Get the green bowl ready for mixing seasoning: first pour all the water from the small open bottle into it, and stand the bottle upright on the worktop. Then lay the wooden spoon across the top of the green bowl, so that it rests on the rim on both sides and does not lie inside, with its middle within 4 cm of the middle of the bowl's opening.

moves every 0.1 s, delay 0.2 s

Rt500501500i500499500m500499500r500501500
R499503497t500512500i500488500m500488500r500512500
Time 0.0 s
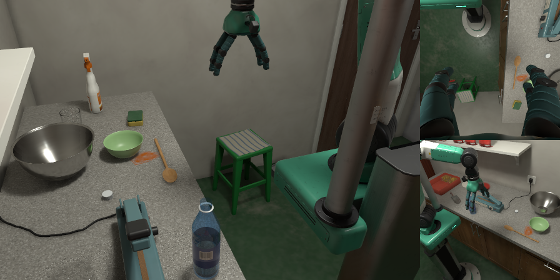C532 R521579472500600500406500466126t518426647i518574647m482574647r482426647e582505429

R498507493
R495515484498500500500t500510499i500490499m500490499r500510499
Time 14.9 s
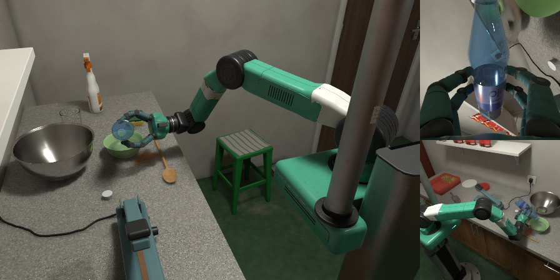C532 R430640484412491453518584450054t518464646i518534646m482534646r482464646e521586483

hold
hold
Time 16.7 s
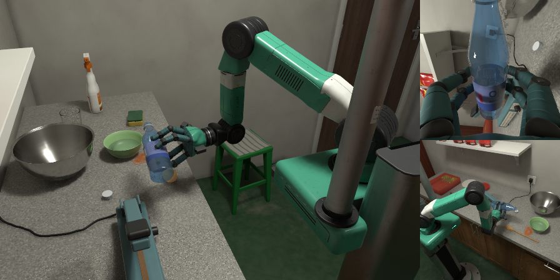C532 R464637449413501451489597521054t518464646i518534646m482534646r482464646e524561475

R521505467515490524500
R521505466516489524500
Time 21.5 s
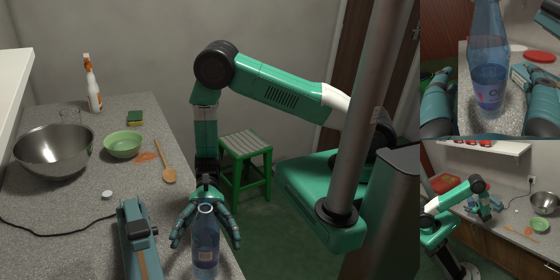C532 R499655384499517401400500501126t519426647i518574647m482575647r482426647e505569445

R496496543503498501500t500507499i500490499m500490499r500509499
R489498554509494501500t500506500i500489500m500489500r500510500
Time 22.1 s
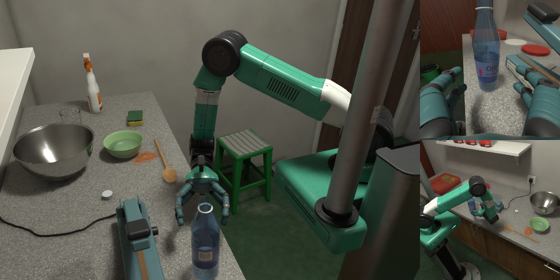C532 R495654405505527404400499495093t519444647i518552647m482552647r482447647e511565457

R475506556528491505500t500508500i500487485m500487485r500513485
R475507556527493507500t500509496i500489488m500489487r500511487
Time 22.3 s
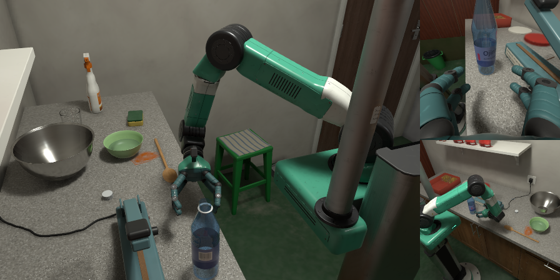C532 R491656416511542410401498487081t518448647i518545646m482545646r482454646e514561459

R475507556527494508500t500509493i500496494m500492492r500508492
R476507555527496509500t500509489i500497497m500497497r500503497
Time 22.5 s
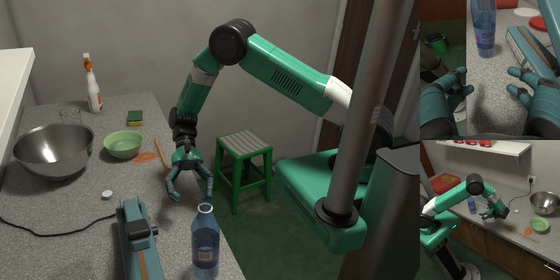C532 R487657427514557419402498481067t518453647i518536638m482536639r482464639e516558459

R476507555527497509500t500512488i500498499m500498500r500503499
R476507554527498510500t500509493i500500498m500497499r500503499
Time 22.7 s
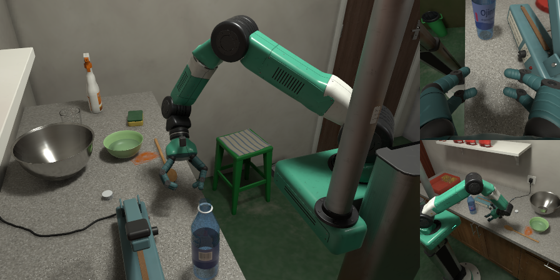C532 R482659438514571431403496477055t518459643i518530632m482530631r482469632e517557460

R476508555527499511500t500503502i500495498m500492498r500508498
R477508554527499513500t500496502i500499500m500499500r500501500
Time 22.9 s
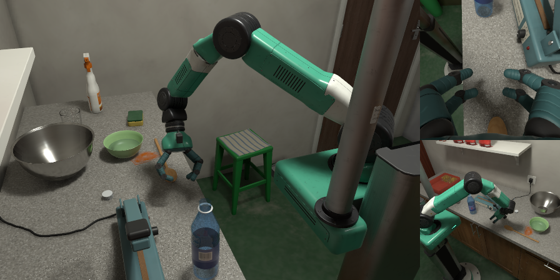C532 R478661449511582444404495474047t518466635i518529631m482529631r482471631e518555460

R478508553527500514500t500500497m500502501r500498501
R478509553526500515500t500503495
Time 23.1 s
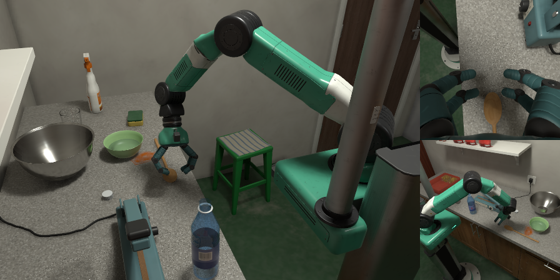C532 R473662460505591459404493472042t518470634i518529630m482526630r482474630e519554460

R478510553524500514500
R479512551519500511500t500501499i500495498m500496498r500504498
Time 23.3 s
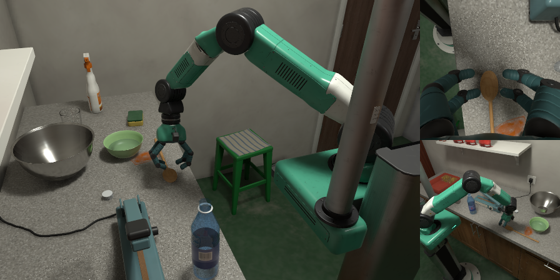C532 R468664470497597475405489470044t518468634i518528630m482526630r482474630e520552460

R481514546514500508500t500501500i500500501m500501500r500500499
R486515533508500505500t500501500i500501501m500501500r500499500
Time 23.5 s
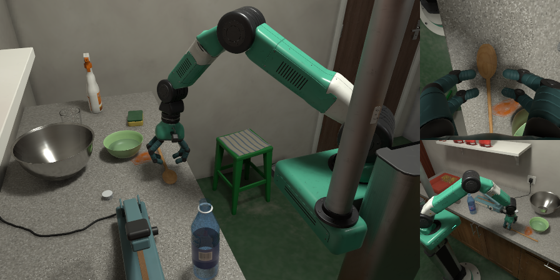C532 R464666481487599490406485468041t518471631i518528630m482528631r482472631e520552461

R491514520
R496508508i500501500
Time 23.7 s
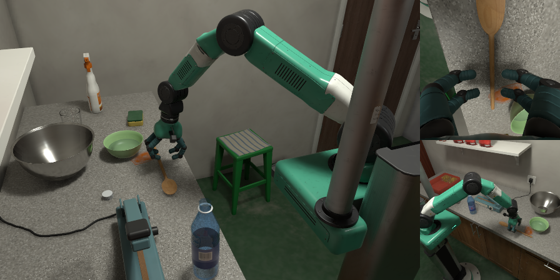C532 R460668490482598500407483467038t518471631i518526630m482526630r482474630e520555463

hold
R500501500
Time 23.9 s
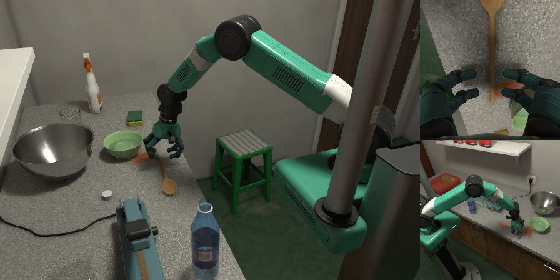C532 R458671495480598503408482466040t518472631i518527631m482528630r482472630e519558465

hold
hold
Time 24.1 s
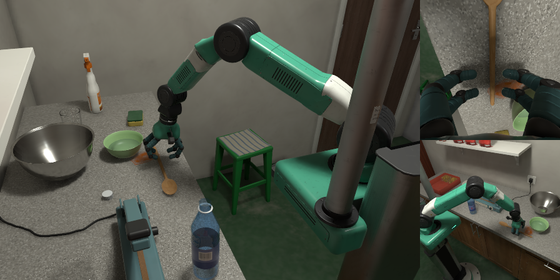C532 R458672496480598503408482466040t518472631i518528631m482528630r482472630e518559466

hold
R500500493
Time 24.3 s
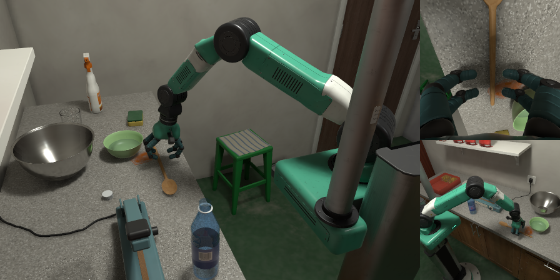C532 R458672496480598503408482466040t518472631i518528631m482528630r482472630e518559466

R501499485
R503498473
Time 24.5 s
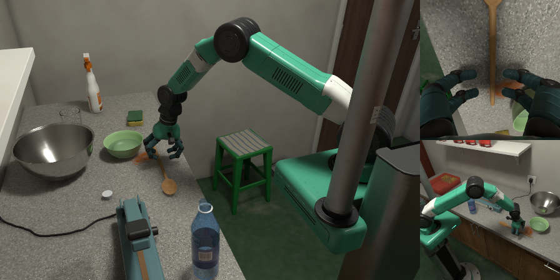C532 R458672496480598503408482466040t518472631i518528631m482528630r482472630e518559466

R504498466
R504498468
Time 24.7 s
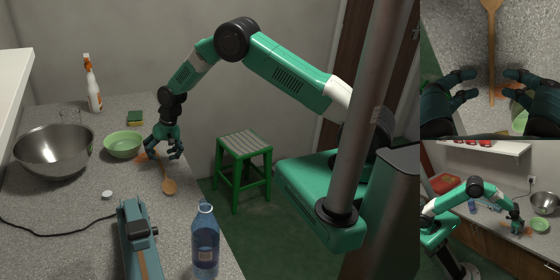C532 R458672494480598503408482466040t518472631i518528631m482528630r482472630e518558464

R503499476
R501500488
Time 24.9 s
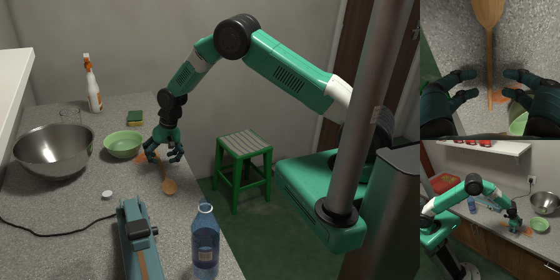C532 R459671488479598503408482466040t518472631i518528631m482528630r482472630e518556461

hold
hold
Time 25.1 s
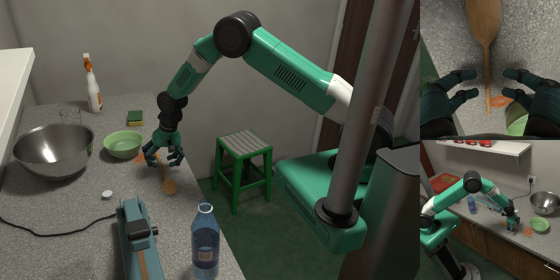C532 R459671482480598503408482466040t518472631i518528631m482528630r482472630e518554458

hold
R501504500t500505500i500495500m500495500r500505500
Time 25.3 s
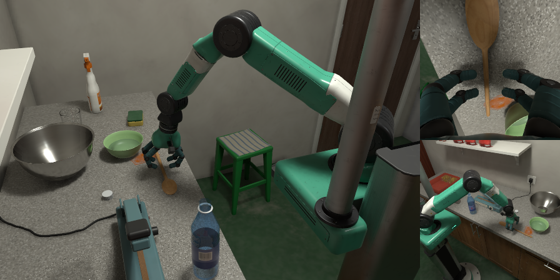C532 R459671481479598503408482466040t518472631i518528631m482528630r482472630e518553458

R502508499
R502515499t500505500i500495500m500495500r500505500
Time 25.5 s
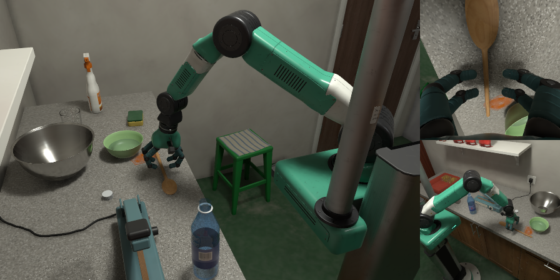C532 R459671481480598503408482466040t518472631i518528631m482528630r482472630e518554458

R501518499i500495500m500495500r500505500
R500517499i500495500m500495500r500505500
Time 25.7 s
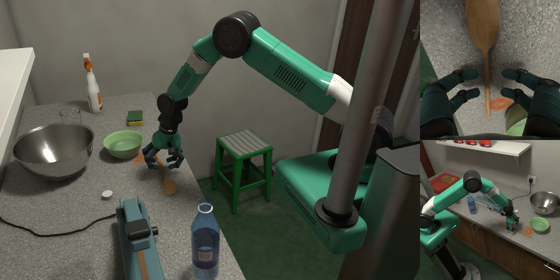C532 R459672481480598503408482466033t518476631i518525631m482525630r482475631e517554458

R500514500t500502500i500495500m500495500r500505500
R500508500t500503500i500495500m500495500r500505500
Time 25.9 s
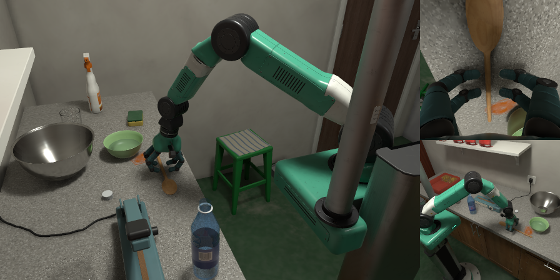C532 R460676481480598503408482466028t518478631i518522631m482522630r482477630e516556458

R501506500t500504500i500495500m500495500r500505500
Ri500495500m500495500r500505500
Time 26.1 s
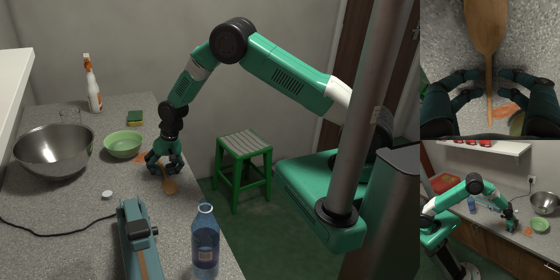C532 R460679481480598503408482466025t518478631i518519631m482519630r482481630e515558459

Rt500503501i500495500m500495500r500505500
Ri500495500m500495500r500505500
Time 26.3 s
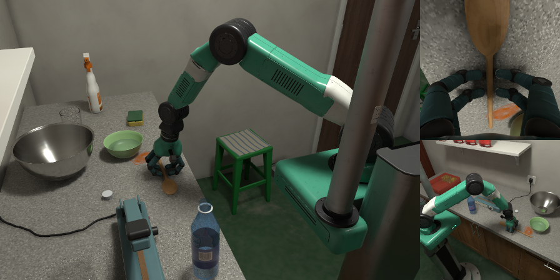C532 R460679481480598503408482466019t518481630i518516631m482516630r482483630e515559459

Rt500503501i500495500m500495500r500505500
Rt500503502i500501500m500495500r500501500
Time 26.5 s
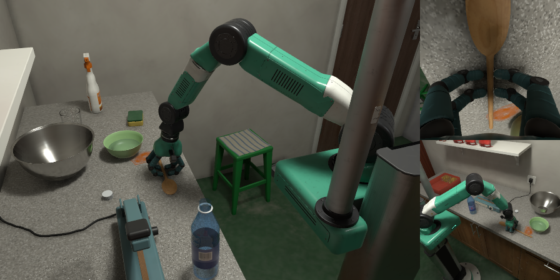C532 R460679481480598503408482466014t518483629i518513631m482514630r482486631e515559459

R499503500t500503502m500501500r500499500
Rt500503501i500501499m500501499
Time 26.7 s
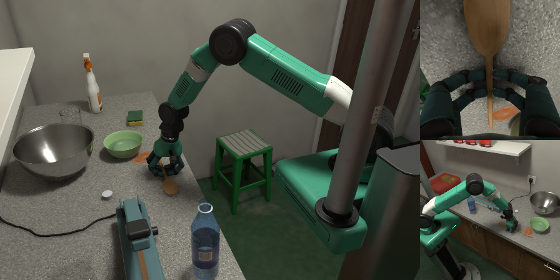C532 R460679481480598503408482466010t518485629i518512631m482511631r482488631e515559459

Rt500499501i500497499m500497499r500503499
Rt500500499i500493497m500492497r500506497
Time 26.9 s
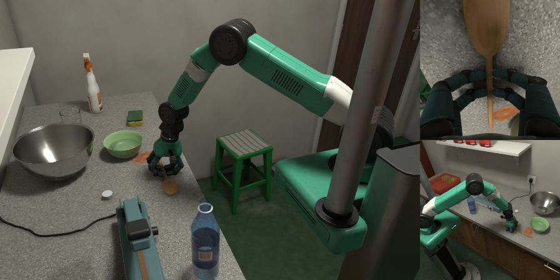C532 R460679481480598503408482466009t518487630i518512631m482510631r482488631e515559459

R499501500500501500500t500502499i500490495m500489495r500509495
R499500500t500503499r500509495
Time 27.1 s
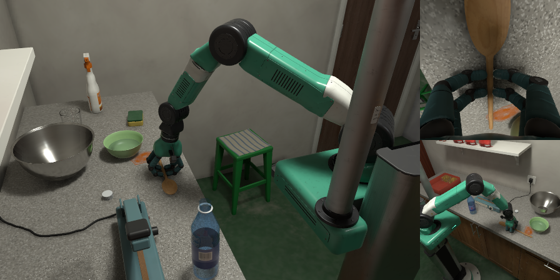C532 R460679481480598503408482466008t518489629i518513631m482511631r482488631e515559459

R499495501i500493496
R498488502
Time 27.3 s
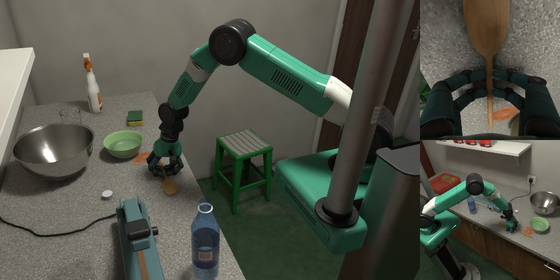C532 R460679481480598503408482466007t518488629i518511630m482510630r482488631e515559459

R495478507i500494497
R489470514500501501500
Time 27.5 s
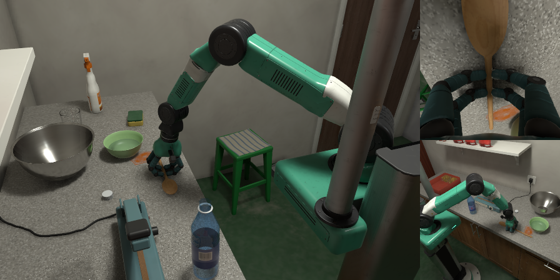C532 R460679481480598503407482467006t518488629i518510630m482510631r482488631e515559459

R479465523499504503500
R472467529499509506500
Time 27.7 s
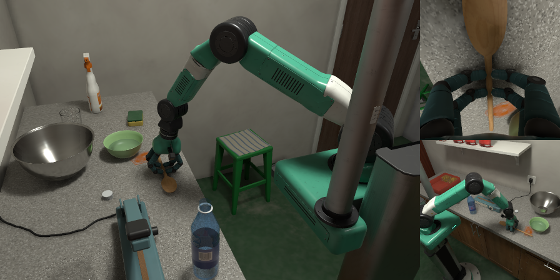C532 R459676482480598503407482467006t518488629i518510630m482510631r482488631e516557459

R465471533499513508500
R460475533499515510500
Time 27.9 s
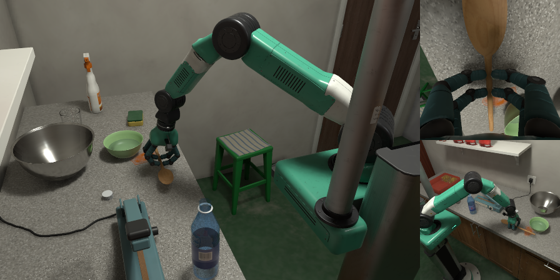C532 R456669485479598503407481468006t518488630i518510630m482510631r482488631e517555459

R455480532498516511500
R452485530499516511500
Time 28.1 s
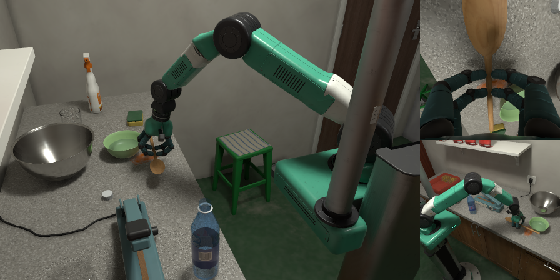C532 R449663492474596504406476476006t518488630i518510630m482510631r482488631e518556461

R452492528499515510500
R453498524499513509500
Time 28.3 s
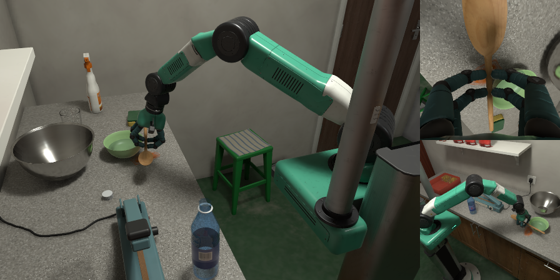C532 R441659498468595506406469486006t518488630i518510630m482510631r482488631e517559463

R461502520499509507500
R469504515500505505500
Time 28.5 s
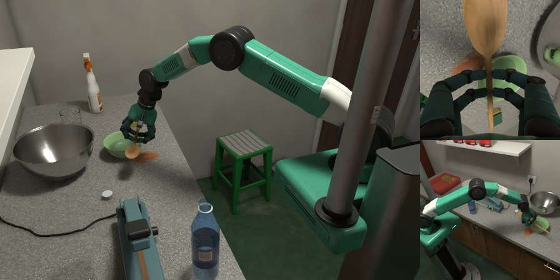C532 R431657503463593509407463496006t518488630i518510630m482510631r482488631e514566465

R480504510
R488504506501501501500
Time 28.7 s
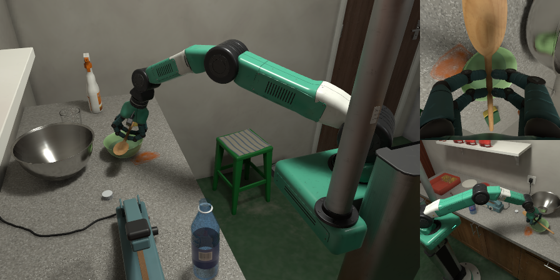C532 R423657507460591510409459503006t518488630i518510630m482510631r482488631e512576466

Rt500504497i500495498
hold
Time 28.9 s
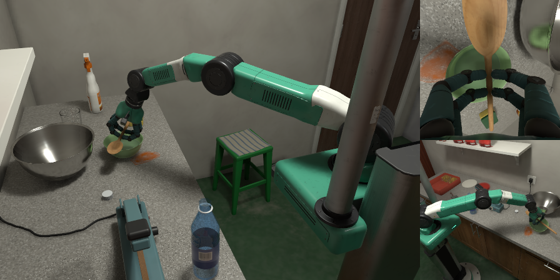C532 R419658509458590511410458504006t518488630i518510630m482510631r482488631e510585467

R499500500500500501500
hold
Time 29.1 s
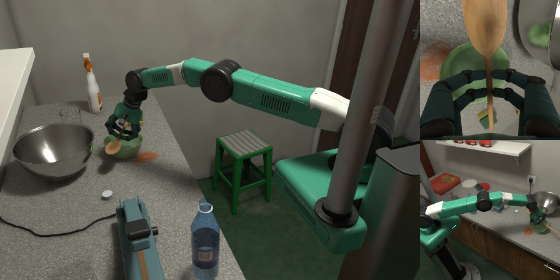C532 R418659510458590512410458505006t518488629i518510630m482510631r482488631e509589467

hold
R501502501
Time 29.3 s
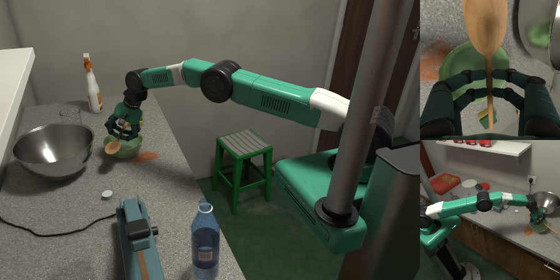C532 R418659510458590512410457505006t518488629i518510630m482510631r482488631e509588467

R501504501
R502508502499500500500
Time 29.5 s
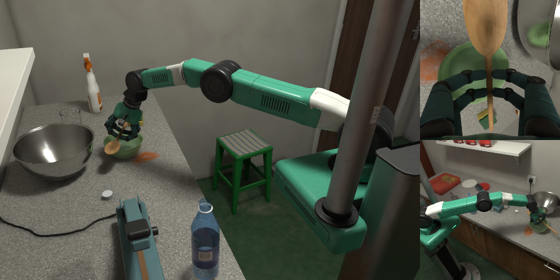C532 R417659510457590512410457505006t518488629i518510630m482510631r482488631e509588467

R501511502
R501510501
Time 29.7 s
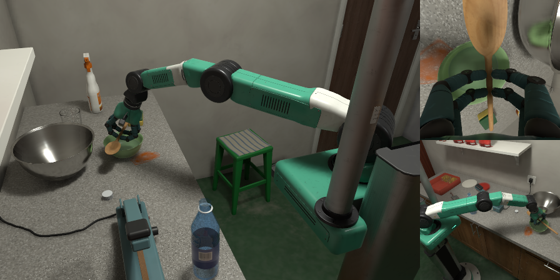C532 R418659510457590512410457505006t518488629i518510630m482510631r482488631e509588467

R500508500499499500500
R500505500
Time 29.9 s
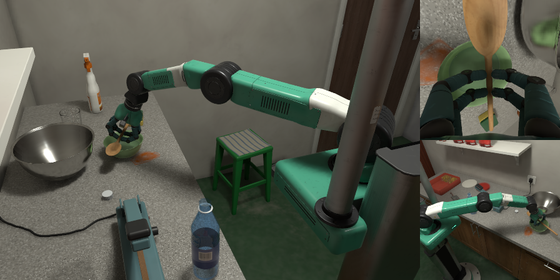C532 R418661511458590511410457505006t518488629i518510630m482510631r482488631e509590468

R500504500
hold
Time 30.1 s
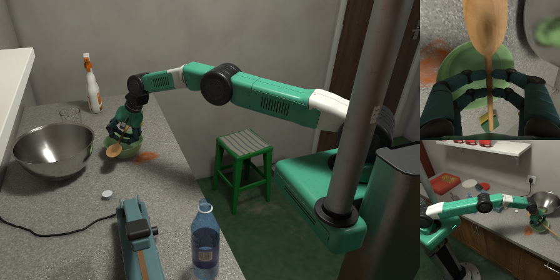C532 R418663511457590511410457505006t518488629i518510630m482510631r482488631e509591468

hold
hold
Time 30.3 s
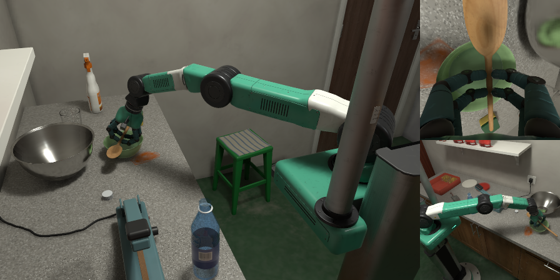C532 R418664511457590510410457505006t518488629i518510630m482510631r482488631e509593468

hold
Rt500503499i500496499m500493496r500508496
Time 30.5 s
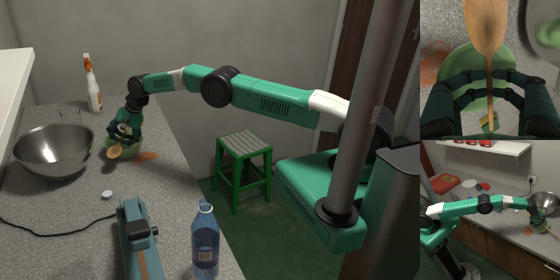C532 R418664511457590510410457505006t518488629i518510630m482510631r482488631e509593468

Rt500501500i500499500m500497499r500503499
Rt500499500i500501500m500501500r500499500
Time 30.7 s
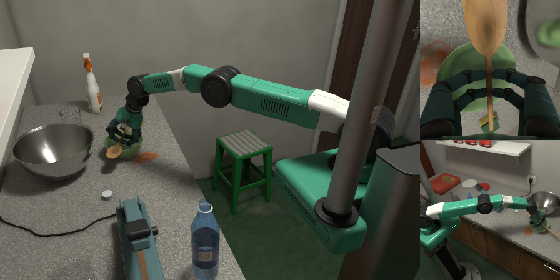C532 R418664511457590510410457505006t518488629i518510630m482510631r482488631e509593468

Rt500497500i500503500m500503500r500497500
Rt500495500i500505500m500505500r500494500
